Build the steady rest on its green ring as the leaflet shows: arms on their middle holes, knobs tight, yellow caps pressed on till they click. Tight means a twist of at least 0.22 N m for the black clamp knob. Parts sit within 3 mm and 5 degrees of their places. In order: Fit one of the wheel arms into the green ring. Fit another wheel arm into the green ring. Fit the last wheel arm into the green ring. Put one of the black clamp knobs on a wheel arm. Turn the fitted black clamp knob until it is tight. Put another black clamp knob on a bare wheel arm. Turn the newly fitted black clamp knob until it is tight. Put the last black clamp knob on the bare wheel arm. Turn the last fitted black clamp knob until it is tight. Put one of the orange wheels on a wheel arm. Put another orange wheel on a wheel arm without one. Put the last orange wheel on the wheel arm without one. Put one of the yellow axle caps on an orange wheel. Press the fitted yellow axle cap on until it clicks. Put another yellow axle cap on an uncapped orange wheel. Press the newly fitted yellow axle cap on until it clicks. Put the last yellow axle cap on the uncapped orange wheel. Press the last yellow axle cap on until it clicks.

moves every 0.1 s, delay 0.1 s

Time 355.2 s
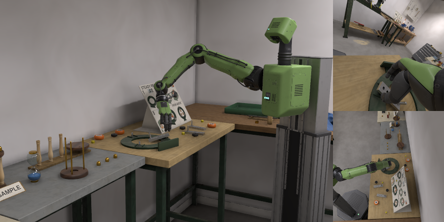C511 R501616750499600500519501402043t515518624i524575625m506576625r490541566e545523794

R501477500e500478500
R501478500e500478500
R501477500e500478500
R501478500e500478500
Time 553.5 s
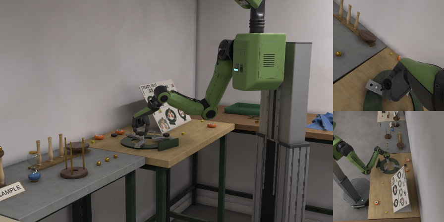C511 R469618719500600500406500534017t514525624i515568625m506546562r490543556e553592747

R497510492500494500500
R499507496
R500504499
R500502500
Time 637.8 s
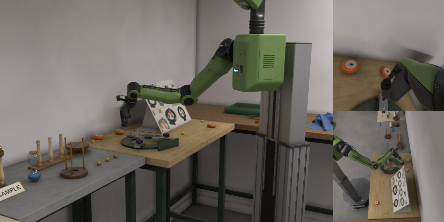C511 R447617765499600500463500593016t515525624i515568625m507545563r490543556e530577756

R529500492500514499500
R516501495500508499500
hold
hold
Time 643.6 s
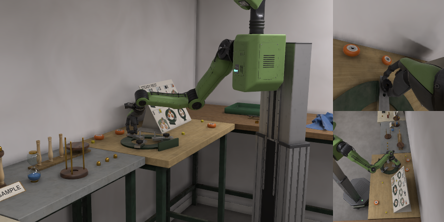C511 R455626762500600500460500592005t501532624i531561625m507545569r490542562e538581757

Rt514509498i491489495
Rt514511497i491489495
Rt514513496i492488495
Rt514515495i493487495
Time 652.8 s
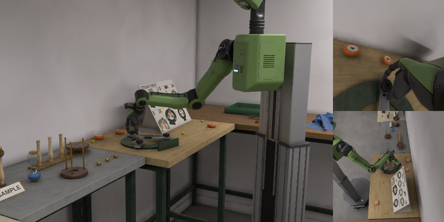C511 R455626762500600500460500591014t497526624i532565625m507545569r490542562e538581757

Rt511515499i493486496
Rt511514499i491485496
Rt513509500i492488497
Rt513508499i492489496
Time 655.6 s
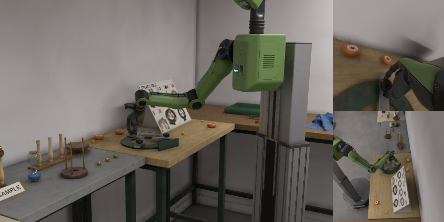C511 R455626762500600500460500591013t506526625i524565626m507545569r490542562e538581757

Rt513516495i494486495
Rt511517495
Rt504500499i498502500
Rt502497499i499505500
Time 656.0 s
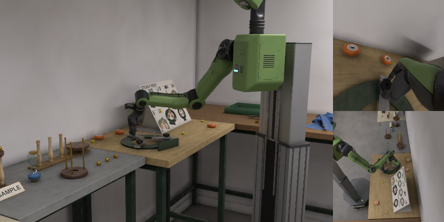C511 R455626762500600500460500591017t516523625i515566625m507545569r490542562e538582757

Rt500496500i499505500
Rt495498500i504503500
Rt487501500i512499500
Rt481507500i518494500
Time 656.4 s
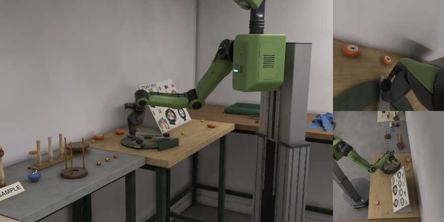C511 R455626762500600500460500591023t514520624i517571625m507545569r490542562e538581757

Rt483509500i515492500
Rt493511500i507491499
Rt504513500i497488498
Rt512516499i492485496
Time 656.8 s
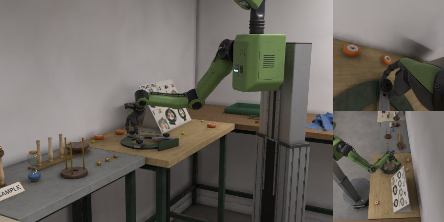C511 R455626762500600500460500591009t496529625i533562625m507545569r490542562e538581757

Rt514510500
Ri492488496
Rt513508499
Rt513509497i491488495
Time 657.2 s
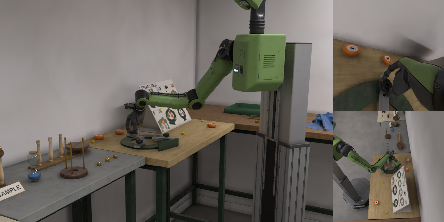C511 R455626762500600500460500591007t501531625i531562625m507545569r490542562e538581757

Rt514510497i491488495
Rt515512496i491488495
Rt515514496i492487495
Rt514515495i493486495
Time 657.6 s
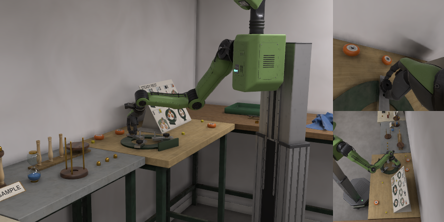C511 R455626762500600500460500591014t507525625i523565626m507545569r490542562e538581757

Rt512517495
Rt505500500i496501500
Rt502498500i498504500
Rt501497499i499506500
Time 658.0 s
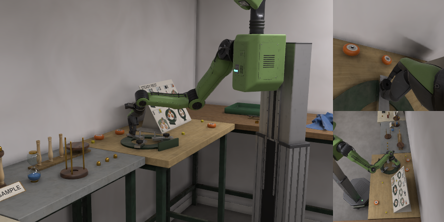C511 R455626762500600500460500591018t516522625i515567625m507545569r490542562e538582757

Rt498498500i502504500
Rt490500500i509501500
Rt483504500i516496500
Rt482509500i517492500
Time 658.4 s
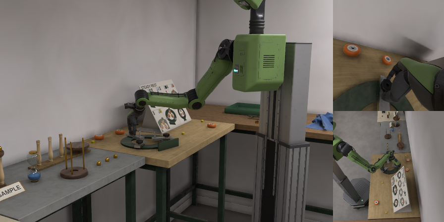C511 R455626762500600500460500591023t510520625i520571625m507545569r490542562e538581757

Rt489510500i510491500
Rt500512500i501489499
Rt509515499i493486497
Rt512515498i491485495
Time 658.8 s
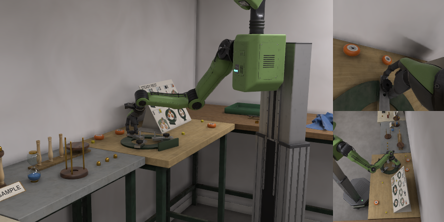C511 R455626762500600500460500591007t498531625i533561625m507545569r490542562e538581757

Rt513509499i492488496
Rt514508499
Ri492488495
Rt514510498i492488495
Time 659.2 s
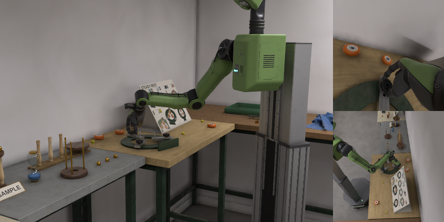C511 R455626762500600500460500591008t501530625i530562626m507545569r490542562e538581757

R500500499t515511497i491488495
Rt515513496i492488495
Rt515514496i493487495
Rt513516495i495486495
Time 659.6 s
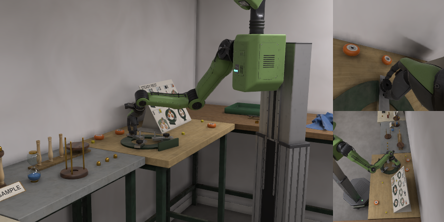C511 R455626762500600500460500591015t508525625i521566626m507545569r490542562e538581757

Rt511517495
Rt505499499i497502500
Rt503496500i498505500
Rt500496500i499505500
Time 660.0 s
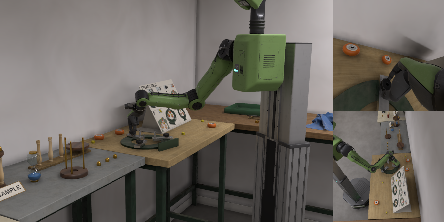C511 R455626762500600500460500591017t516523625i516567625m507545569r490542562e538582757

Rt494498500i506503500
Rt485503500i513498500
Rt481508500i518493500
Rt485510500i513491500
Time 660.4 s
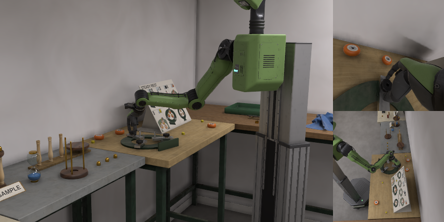C511 R455626762500600500460500591021t507521625i524570626m507545569r490542562e538581757

Rt495511500i505490499
Rt506514499i496487497
Rt512515498i491485495
Rt514509499i492488496
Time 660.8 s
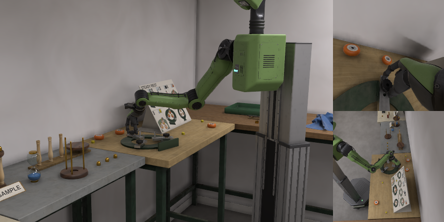C511 R455626762500600500460500591006t497531625i533561625m507545569r490542562e538581757

Ri492488496
Rt514508499i492489496
Rt513509498i491489495
Rt514511497i491488495
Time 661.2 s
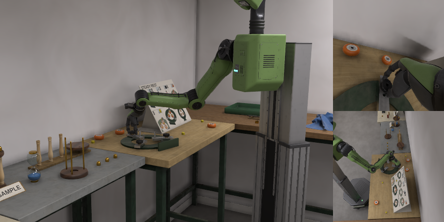C511 R455626762500600500460500591009t502529625i530562626m507545569r490542562e538581757

Rt514512496i491488495
Rt514514496i492487495
Rt514515495i494486495
Rt512517495i497485495
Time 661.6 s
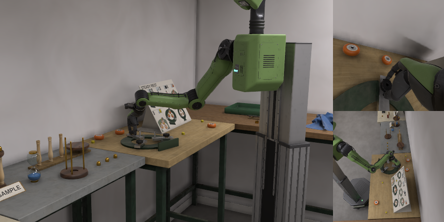C511 R455626762500600500460500591016t510524625i519566625m507545569r490542562e538582757

Rt505500500i497502500
Rt503497500i498505500
Rt502496500i499506500
Rt497498500i503504500
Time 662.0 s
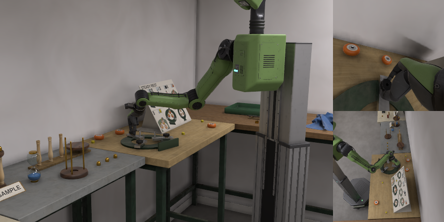C511 R455626762500600500460500591021t516521625i515569625m507545569r490542562e538582757

R500501500t489501500i511500500
Rt482506500i517494500
Rt482509499i516491500
Rt490510499i508491499
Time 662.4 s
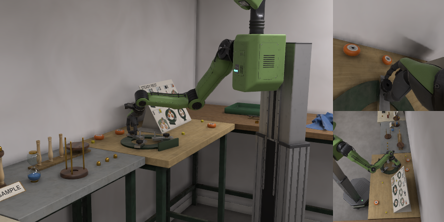C511 R455626762500600500460500591019t503523625i528569625m507545569r490542562e538582757

Rt502512499i499488498
Rt510515499i492485496
Rt512514499i491485496
Rt513508500i492489496
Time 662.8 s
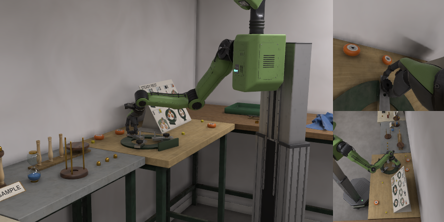C511 R455626762500600500460500591005t499532624i532560625m507545569r490542562e538582757

Rt513508499i492489496
Rt514508498i492489495
Rt514510497i491489495
Rt514511497i491488495
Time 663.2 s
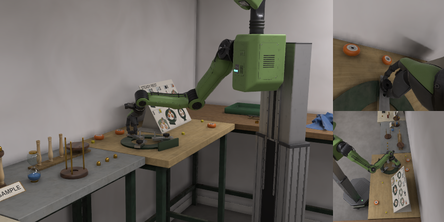C511 R455626762500600500460500591010t503529624i528563625m507545569r490542562e538582757

Rt515513496i492488495
Rt514515496i494486495
Ri495486495
Rt510517495
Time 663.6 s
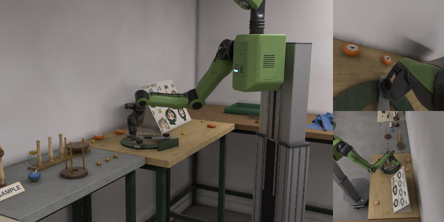C511 R455626762500600500460500591016t512524625i519566625m507545569r490542562e538582757

Rt504499499i497503500
Rt502496499i499506500
Rt499496500i501505500
Rt492499500i508502500
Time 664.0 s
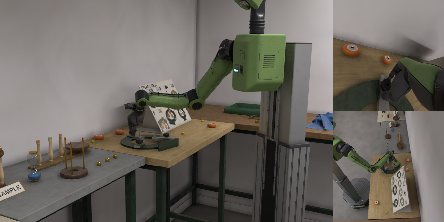C511 R455626762500600500460500591021t517521624i514570625m507545569r490542562e538582757

Rt484503500i515497500
Rt481509500i518492500
Rt487510500i512491500
Rt497512500i502490499
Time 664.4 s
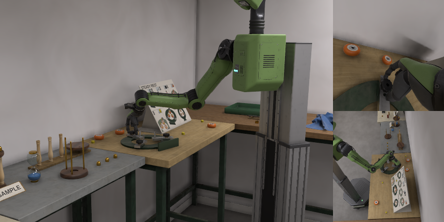C511 R455626762500600500460500591016t499524625i532567625m507545569r490542562e538582757

Rt508514499i494487497
Rt512515499i491485496
Rt513509500i492488497
Rt513508499i492489496
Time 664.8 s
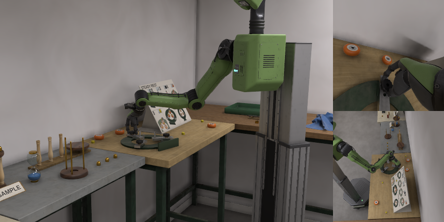C511 R455626762500600500460500591005t499533624i532560625m507545569r490542562e538582757

Rt514508498i492489495
Rt514510498i492488495
Rt514511497i492488495
Rt514513496i491488495
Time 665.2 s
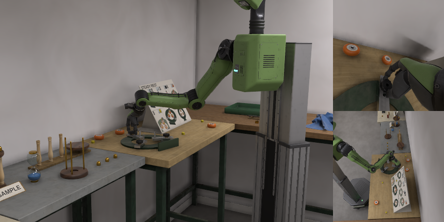C511 R455626762500600500460500591011t504528625i527563625m507545569r490542562e538582757

Rt514514496i492487495
Rt513516495i494486495
Rt511517495
Rt505500499i497502500
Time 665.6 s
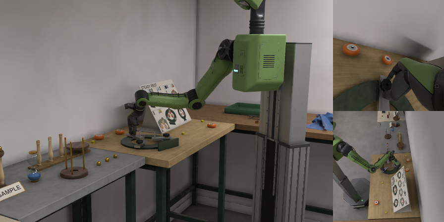C511 R455626762500600500460500591017t513524625i517566625m507545569r490542562e538582757

Rt503497499i498505500
Rt501496500i499506500
Rt495498500i504504500
Rt487501500i512499500
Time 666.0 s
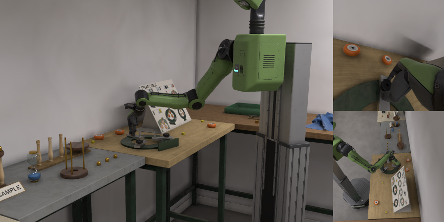C511 R455626762500600500460500591023t516520624i515571625m507545569r490542562e538582757

Rt481507500i517493500
Rt483509500i515491500
Rt493511500i507490499
Rt505513500i498488498
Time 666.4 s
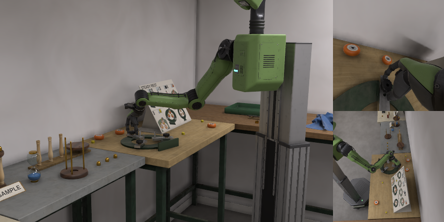C511 R455626762500600500460500591014t496526625i533565625m507545569r490542562e538582757

Rt512516499i492485496
Rt514510500
Rt513509499i492489496
Rt513508499i491489496
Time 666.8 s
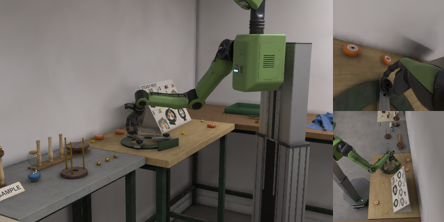C511 R455626762500600500460500591005t499532625i532560625m507545569r490542562e538582757

Rt514509498i491489495
Rt514511497i491488495
Rt515512496i492488495
Rt514514496i492487495
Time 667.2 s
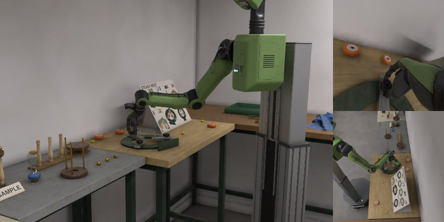C511 R455626762500600500460500591013t505526625i525564626m507545569r490542562e538582757

Rt513516495i493486495
Rt511517495
Rt505501499i497501500
Rt503498499i499504500
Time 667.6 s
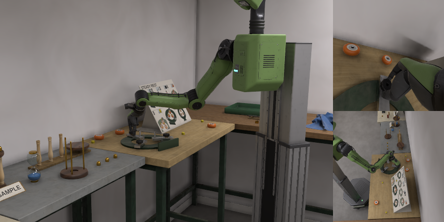C511 R455626762500600500460500591017t515523625i515566625m507545569r490542562e538582757

Rt501497499i499506500
Rt498498500i502504500
Rt490500500i509501500
Rt483504500i516496500
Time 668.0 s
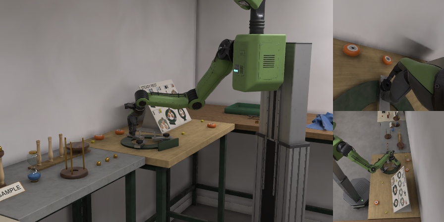C511 R455626762500600500460500591023t515520624i516571625m507545569r490542562e538582757

Rt482509500i517492500
Rt489510500i510491500
Rt500512500i501489499
Rt509515499i493486496
